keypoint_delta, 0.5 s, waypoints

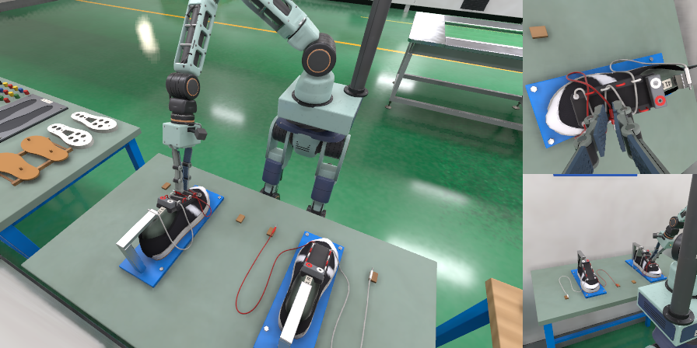R -228 569 523, -9 88 -46, -41 -45 -79, 12. Base. Camera 698, 1 71 71, 100 -2 0

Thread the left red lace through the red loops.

R502497503474503514474503514 B500500500
